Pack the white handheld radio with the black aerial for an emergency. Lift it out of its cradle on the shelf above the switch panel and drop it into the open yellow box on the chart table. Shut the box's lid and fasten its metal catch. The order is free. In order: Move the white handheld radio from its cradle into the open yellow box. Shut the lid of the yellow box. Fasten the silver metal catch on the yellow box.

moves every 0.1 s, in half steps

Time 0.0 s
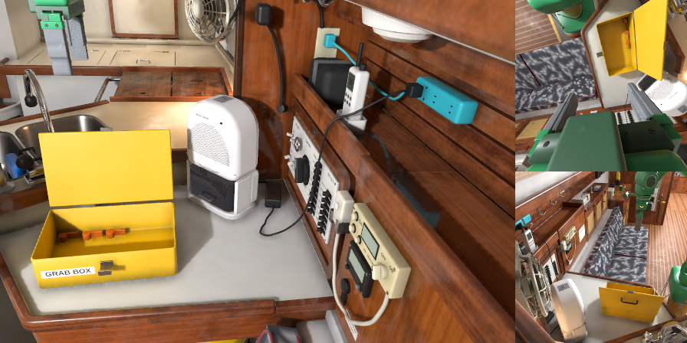C529 R422552429502600498488502599094e367490388

R500500500500500500486
R509502504501508498500
R526504511501518492500
R551508522503536484500
R577514534508558477500
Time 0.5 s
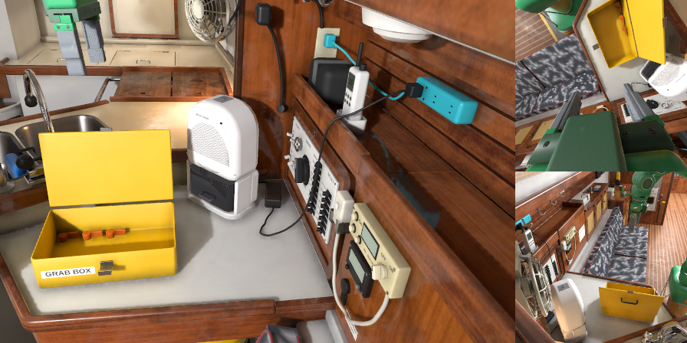C529 R430553432511599499509500600080e368490392

R593516541513570471500
R597516542518574469500
R599516543523574468500
R601518544527572468500e511520559
R601518544531570468500
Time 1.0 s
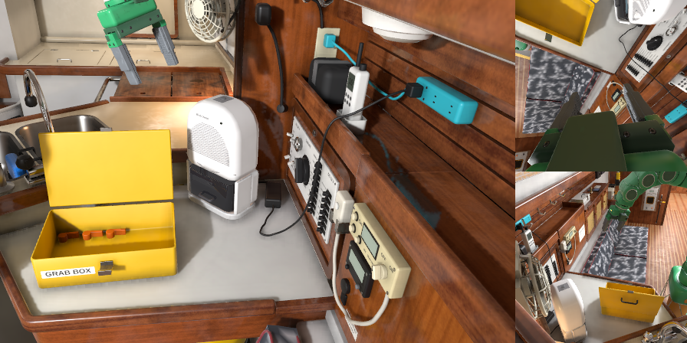C529 R457558445537593501567473569080e373495408

R599516543534568467500
R598514545540568467500
R597514542544564469500
R596514544547562468500
R596514544550560470500
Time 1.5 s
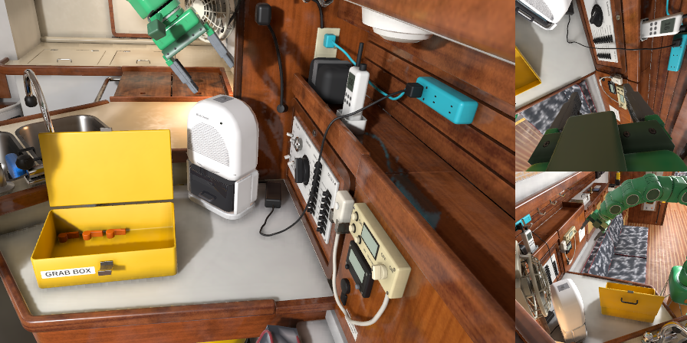C529 R484563457562578502578438501080e381504424

R595512542555556469500
R593512541557552468500
R593514543559550469500
R591512542560546472500
R584512537561538474500
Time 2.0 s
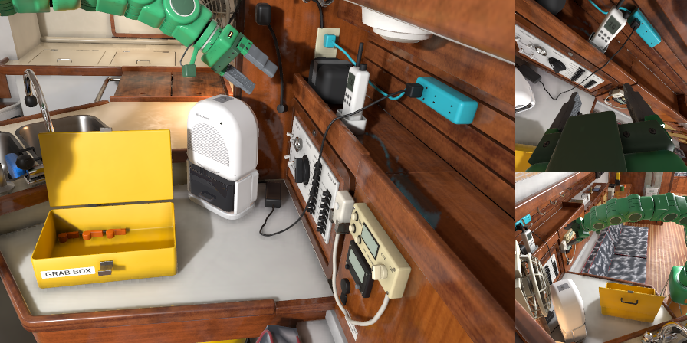C529 R510566469582558503545439435080e392520438

R574506535557530475500
R569508532553528478500
R565510531551524479500
R561508529551520479500
R559508526550518480500
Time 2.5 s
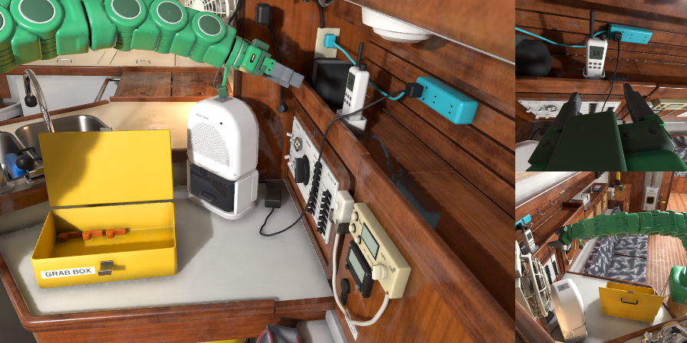C529 R528568477592538505516474405080e404538443

R561506525545512478500e555562489
R565506522537504475500e558562486
R562506518531498474500e560566478
R554502517521494477500e556564472
R546500514510492476500e553562469
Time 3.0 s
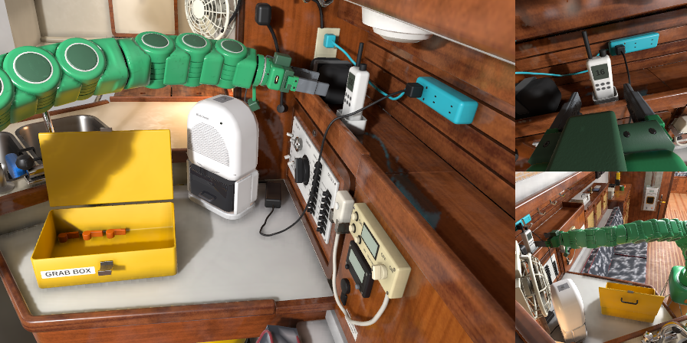C529 R544570483598517511511499401080e421556438

R541498511505490478500e552562466
R534496506504492482500e548556466
R525498502503494484500e536548472
R513496501e518528484
hold
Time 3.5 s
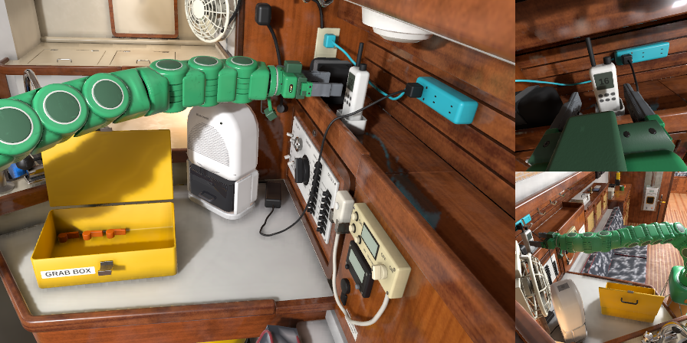C529 R551570485599504516516500401080e431568432

hold
hold
hold
hold
R500498500
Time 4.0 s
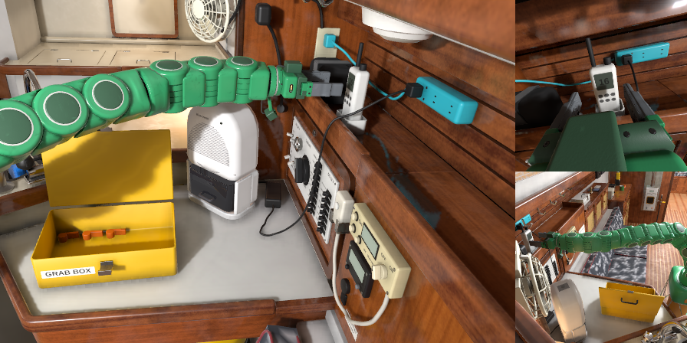C529 R551570485599504517517500401080e431568431

R500496500
hold
hold
R503500499
R515502496e512500503
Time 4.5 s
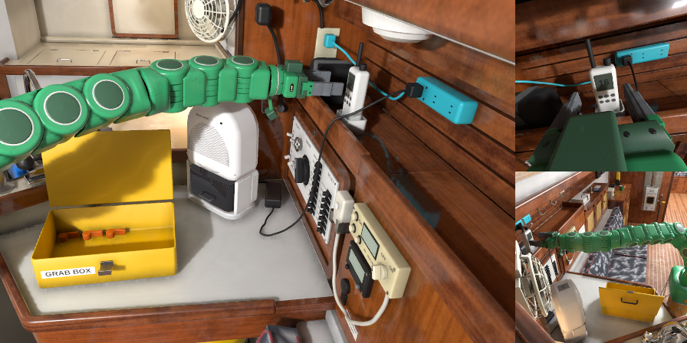C529 R551569484599504516517500401080e431568431

R530504496e524500506
R542506499e539510506
R549506497e549520504
R544506500e544524504
R534500502500502500460e532518507
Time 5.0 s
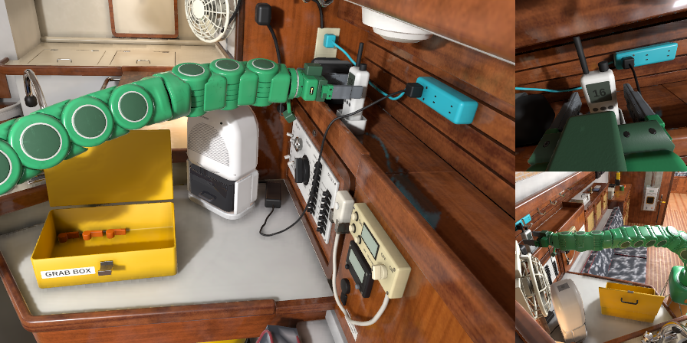C529 R563571485599504517517500401079e441571433

R521500503500500500460e519512506
R506498501501500498460e506506501
R501496498501500498460
R500496500500500500490
R500496500500500500490
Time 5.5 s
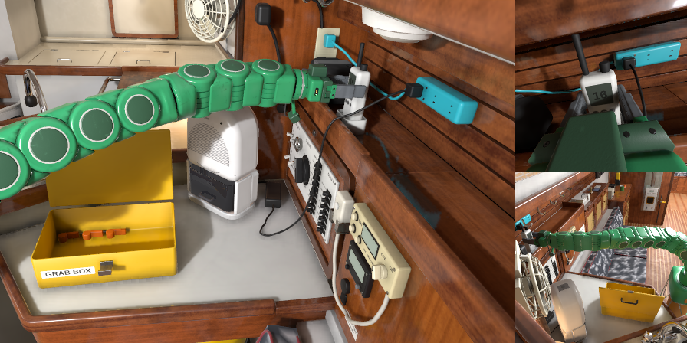C529 R565571485599504516516500401057e444572434

R500498500501500498490
R498498499
hold
hold
hold
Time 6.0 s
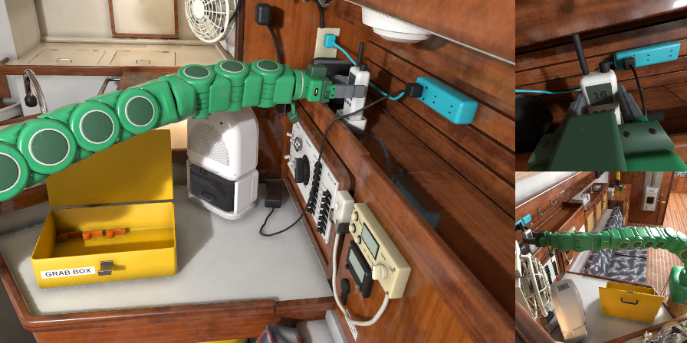C529 R565571485599503516516500401057e444573433

R500482500
R500462500
R497442501
R491434500
R476450496498500504500
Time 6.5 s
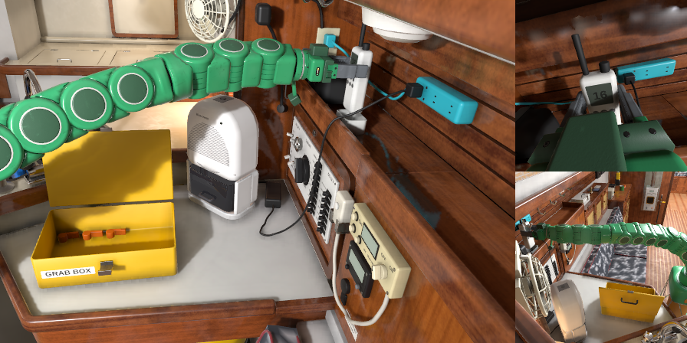C529 R563559484599504516516500401057e442563436

R456472496499500506500e451446503
R445478496500500504500e439448504
R444494493499500506500
R443500490499500508500
R441502490497500507500
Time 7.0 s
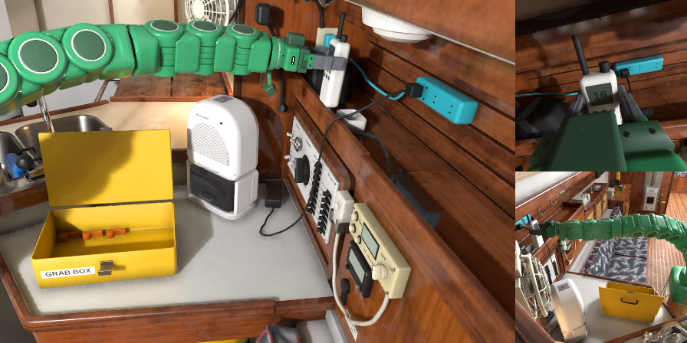C529 R548556482598510517517500401057e425548438

R439506491499500508500
R429512488499502513500
R421518485495502515500
R413528484496502520500
R404536480494502524500
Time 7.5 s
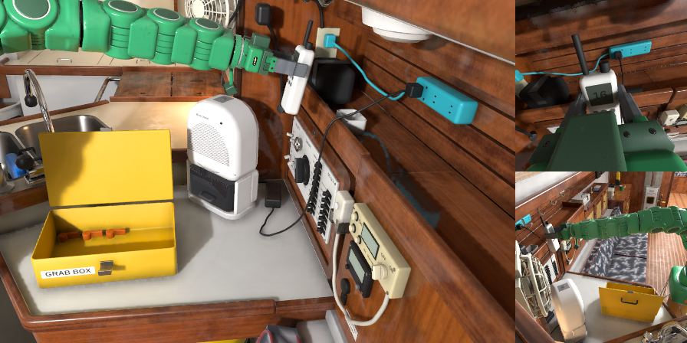C529 R526561477596523516516499401057e402534442

R402548479492502527500e425446498
R404550480493502530500e434450486
R404554480493502532500e447450477
R402554479491502531500e453452468
R402554479491500531500
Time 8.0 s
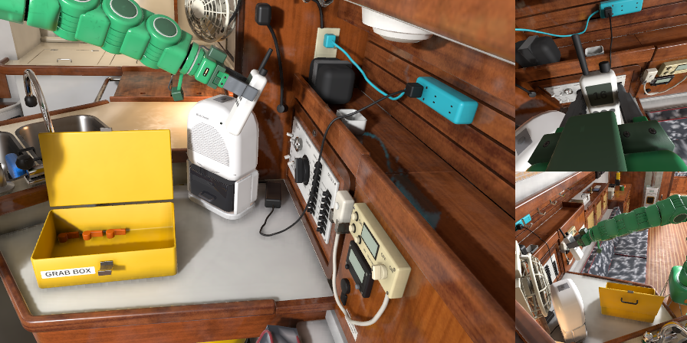C529 R499574470587548512516496401057e384521438

R402558479493500532500
R400554478493502532500
R402552479491502531500
R401556476491502531500
R402552479493500530500
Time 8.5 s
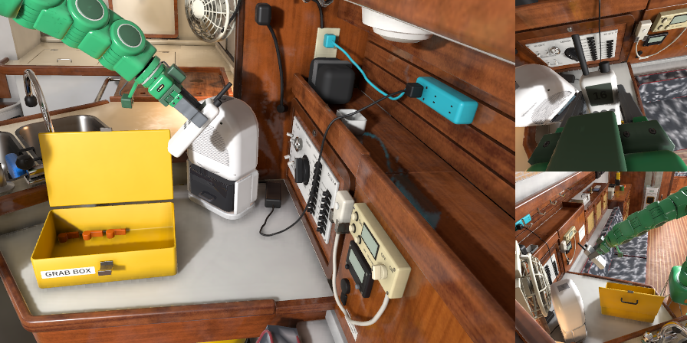C529 R472589463571571507516494402057e373513428

R399552476493500532500
R399552476491500531500
R400554478491500531500
R402554479493502532500
R405560478492502534500e511500470
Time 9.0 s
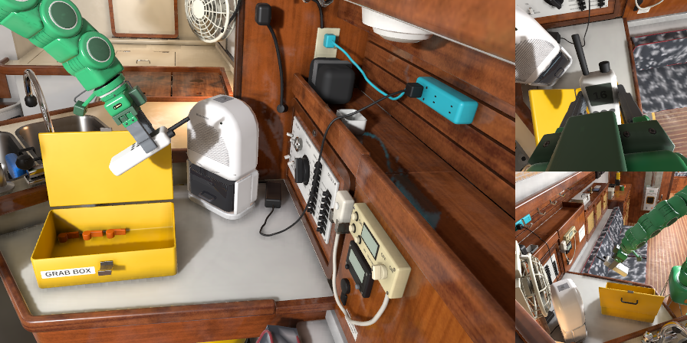C529 R445604456549587501517491402057e367510419

R408570480494500534500e523506473
R418580484496500535500
R429588487497500536500
R443596490498500534500
R456602492500498535500
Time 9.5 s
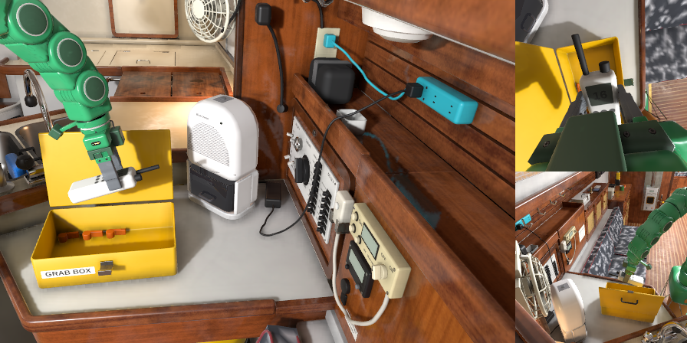C529 R425628452519598498520494402057e377515415

R467602495501498533500
R475602498502500531500
R483578499503500523500
R490552498502500516500
R495526498
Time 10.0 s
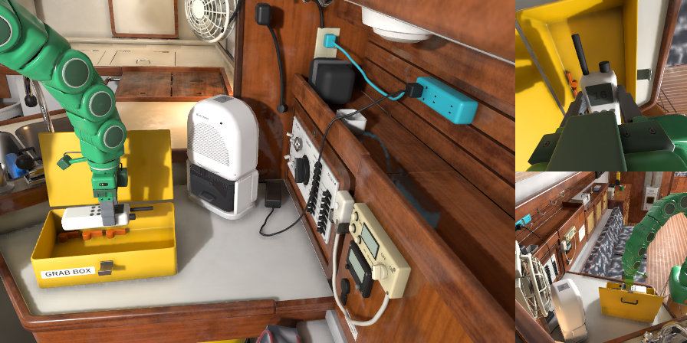C529 R420650451497600499521500402057e397529416

hold
R500498500
hold
R500498500499500502500
R499506502
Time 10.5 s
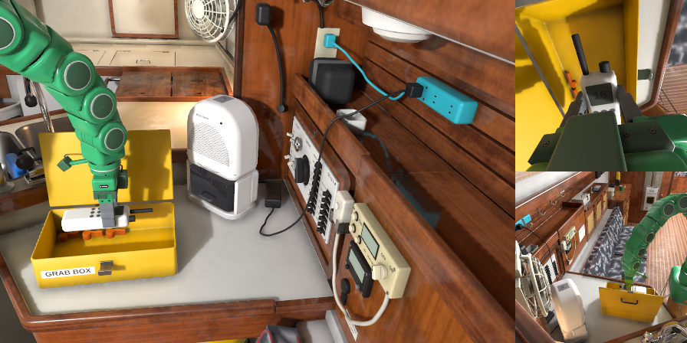C529 R420650451497600499521500402057e398530416

R499518502
R497538503
R497560503502500501500
R498572504
R498576499
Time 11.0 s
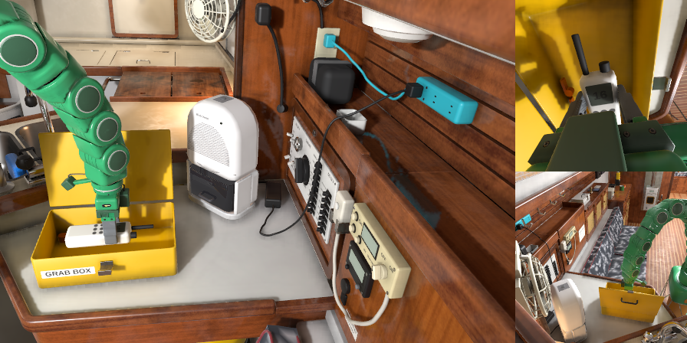C529 R419665452496600500521500402057e403538422

R498568499
R496558498
R499542502
R500526500
R500514500
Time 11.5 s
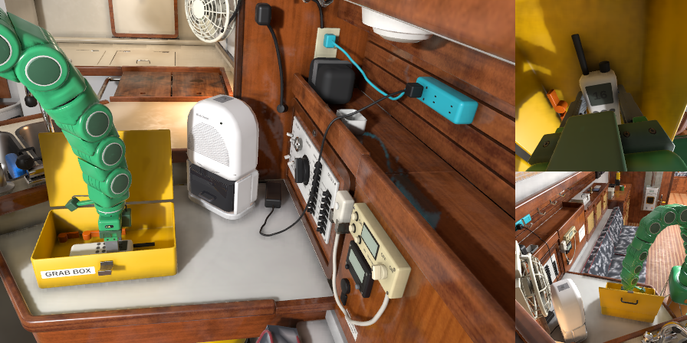C529 R419678452496600500521500402057e408548429

R500510500500500500520
hold
R500504500
hold
hold
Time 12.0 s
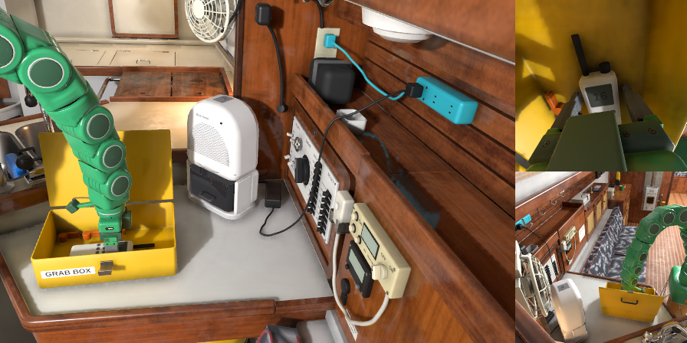C529 R419679452496600500521500402077e408549429

hold
R500484500
R500464500e492476479
R502438501501500498500e479456469
R504416502500500496472e462440466
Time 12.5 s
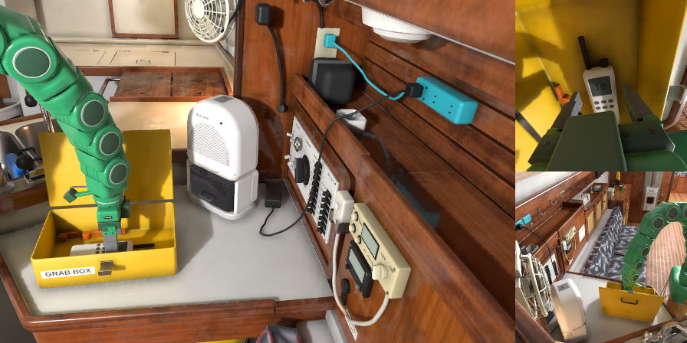C529 R419669452498600500521501402077e405544425

R506404507501500487500
R510400513504500480500
R512398516504500476500
R515400520505500474500
R514400528505500474500
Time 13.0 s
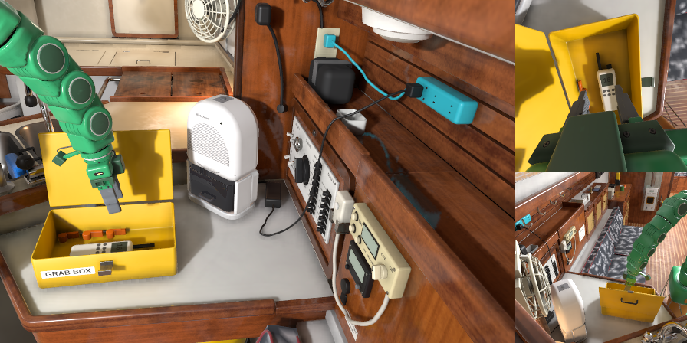C529 R423641457519598505521501402049e385524420

R513404534505500474500
R512406542504500476500
R510410548503500479500
R508414556504500482500
R509416565504500482500
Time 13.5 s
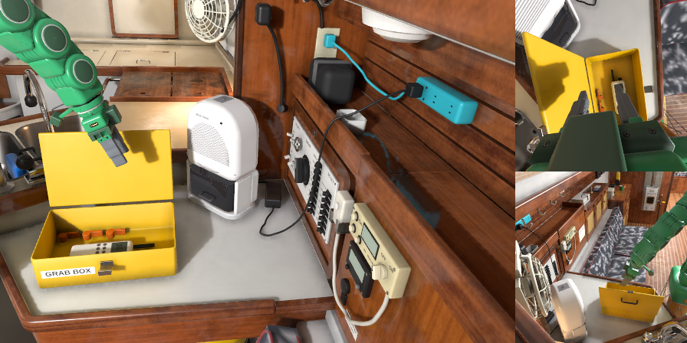C529 R426616470538592509521500402049e365513423

R506420570503500484500
R502428575504500486500e469486537
R495452585503500488500e478498549
R491484586e485510565
R493526560e492524558
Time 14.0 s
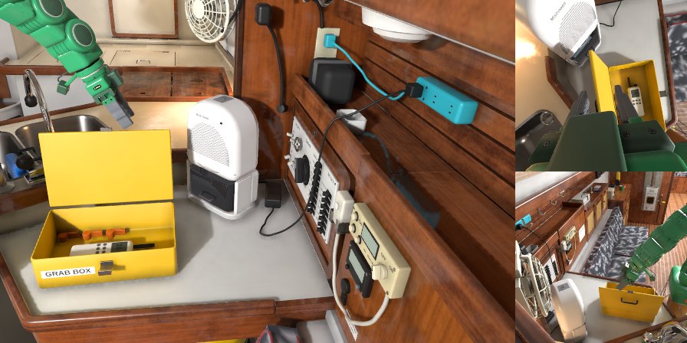C529 R425604491547588510521500402049e357511436

R496558529e499530541
R499556508e502526525
R499542497e501518512
R501522498e500510504
Re500502500
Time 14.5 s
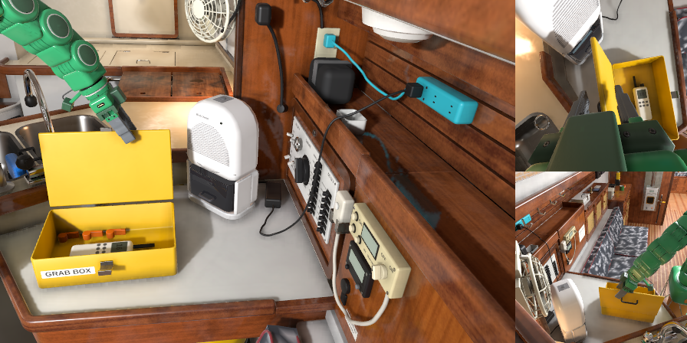C529 R425615492547588510521500402049e357517443

hold
hold
hold
hold
hold
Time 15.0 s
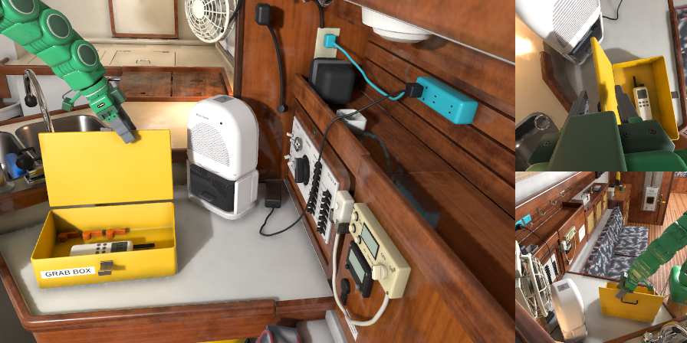C529 R425615493547588510521500402049e357517443

R499500502
hold
R500500500
R500500500501500498500
R500500500
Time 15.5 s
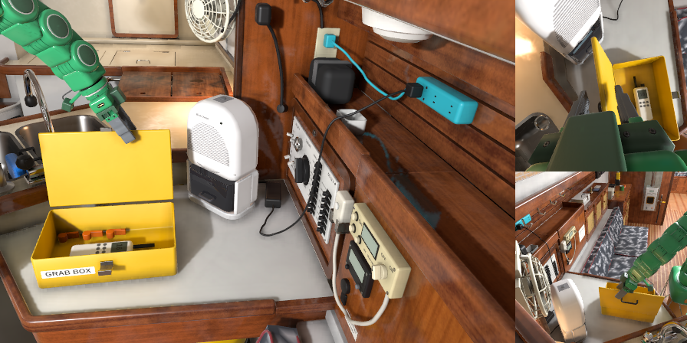C529 R425615493548587510521500402049e357517443

R501498494502500501478
R504496482507500505500
R510496463515498511500
R515496441523498517500
R517500422526498520500
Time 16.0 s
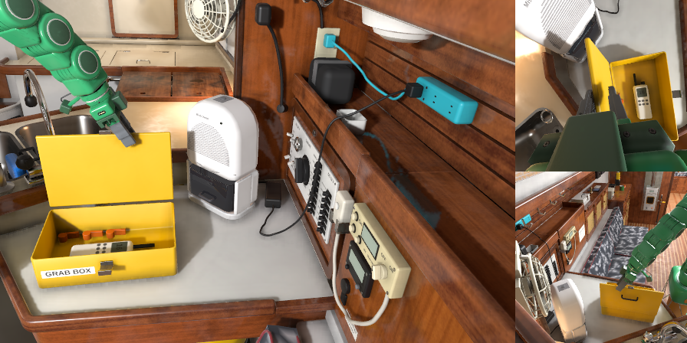C529 R427614483539589522521515403027e365514429

R518512414528498521500
R521522413528496521500
R518530418526496520500
R519536427527496518500
R514544432525494518500
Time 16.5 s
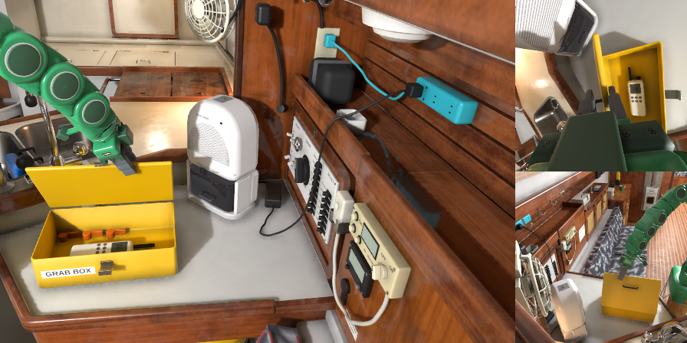C529 R432621461520586548519544413027e388521387

R514550434525494518500
R514558438525494518500
R511564444525492518500
R508568451525492518500e549624388
R508572458525492518500e542622409
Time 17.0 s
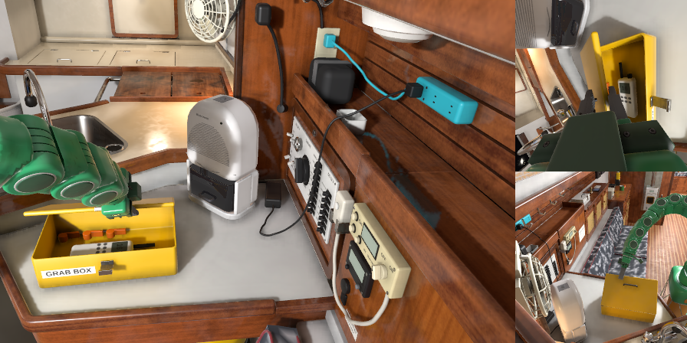C529 R435638446502572569516568429027e405552351

R506568466524492515500e537610431
R505566474520492513500e533596449
R503556479518492510500e528576466
R504544482515492506500e523556477
R507532475508496506500e516528483
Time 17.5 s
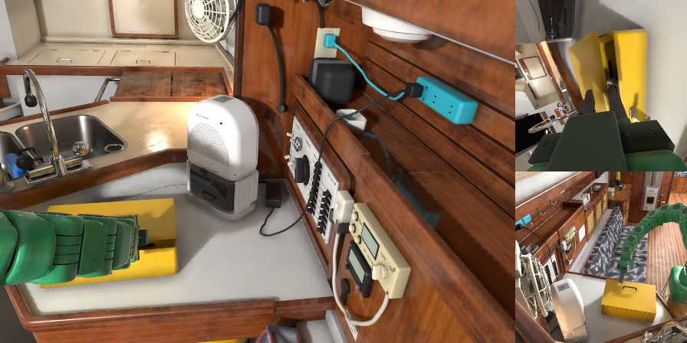C529 R436654440490557581513582444027e413577337

R506516466501498503472e507500484
R506512457e502488481
R506520452e504492480
R499540452500500500500e510506478
R489558456e514522478
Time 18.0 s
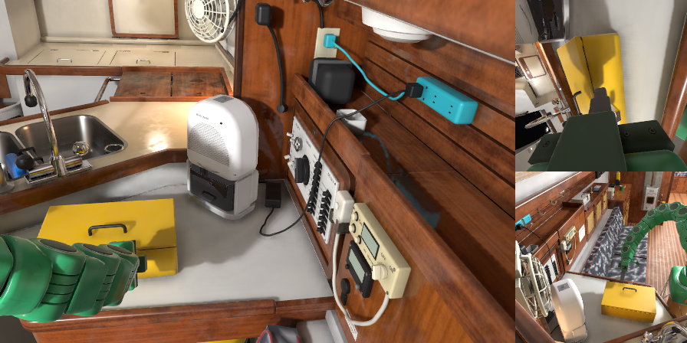C529 R437662427490557582512582445000e415578331

R487556466e512524481
R490542474e511514490
R494524484
hold
R500500500
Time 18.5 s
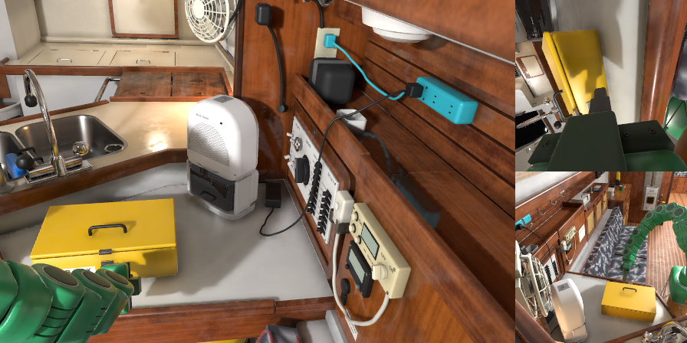C529 R435669423490557582512582444000e417583327

hold
hold
R494506504
R485518509
R469518506
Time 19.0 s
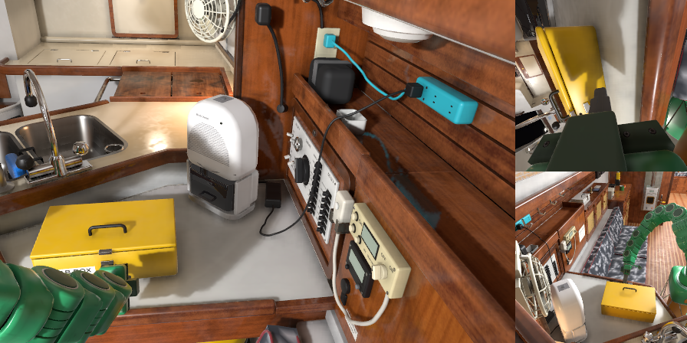C529 R433672424490557582512582444000e417584328

R454508501
R454494500
R468478499
R482466501
R492462503
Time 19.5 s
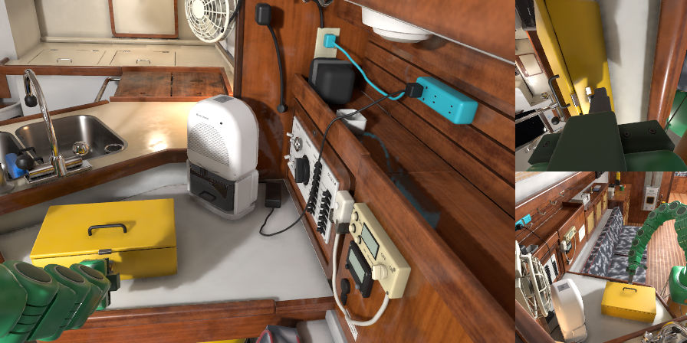C529 R424667424490557581512582444000e411582325

R495464507
R498468510
R497472512
R499478513
R498484514
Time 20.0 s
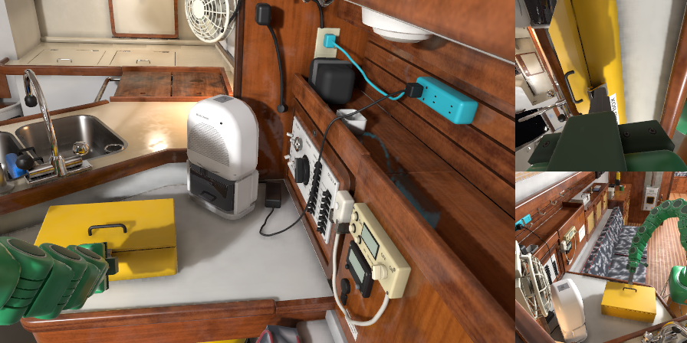C529 R423660427490557581512582444000e409574328

R498492514
R498496510
hold
hold
R504492486
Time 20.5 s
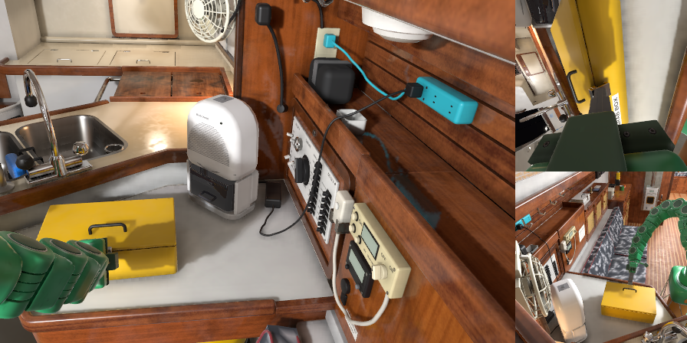C529 R423659428489557581512582444000e409574329

R507478470500500500540
R508456456491498500540
R510436448482496501540
R507426459474492500540
R506428476470492500540
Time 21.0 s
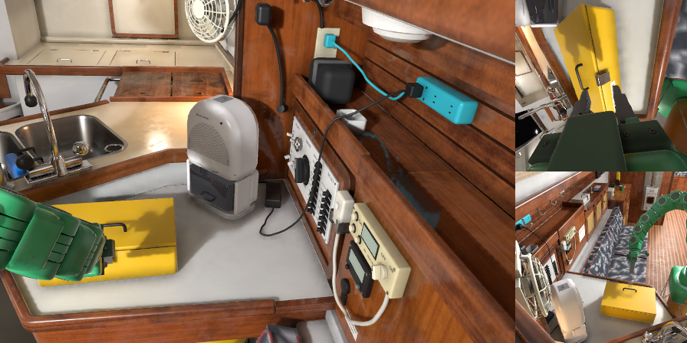C529 R425644417487569571515572432050e402552333

R504442486476494500540
R501460494484496502536
R499480497490498502500
R501494498
hold
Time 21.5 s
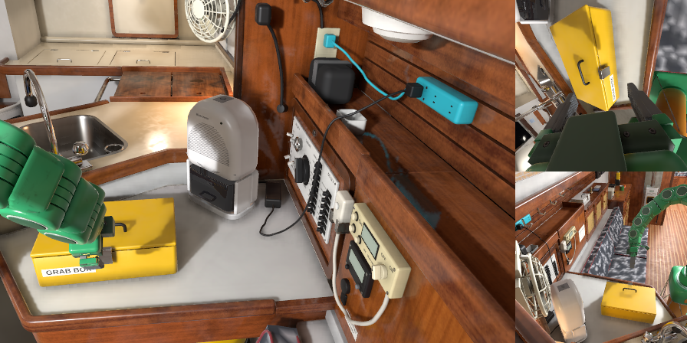C529 R425637415485577562516564425093e398536344

hold
hold
hold
hold
hold
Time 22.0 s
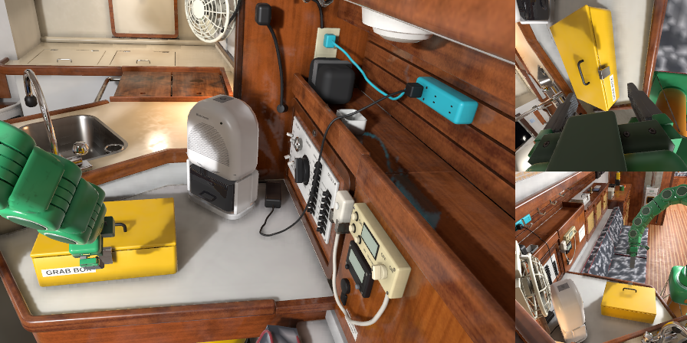C529 R426637415485577562516564425093e398536344

hold
hold
hold
hold
hold
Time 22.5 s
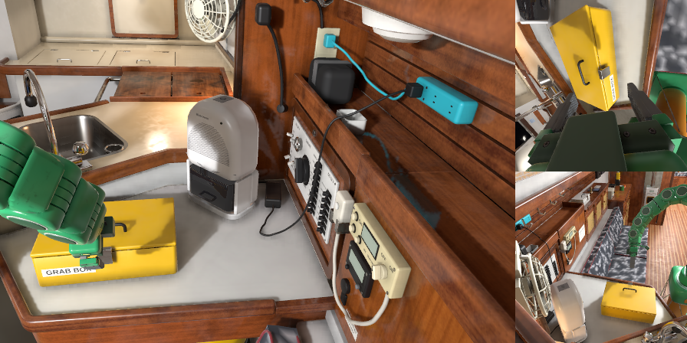C529 R426637415485577562516564425093e398536344

hold
hold
hold
hold
hold
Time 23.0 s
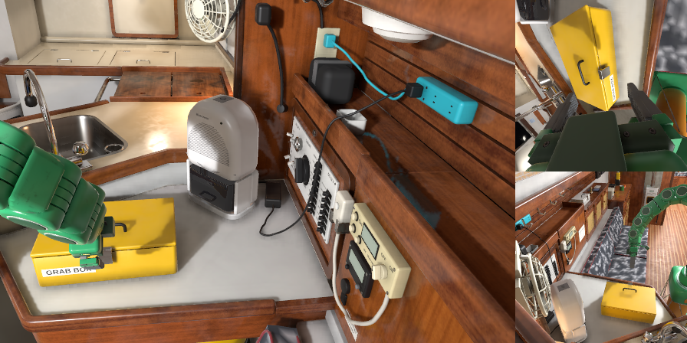C529 R426637415485577562516564425093e398536344

done
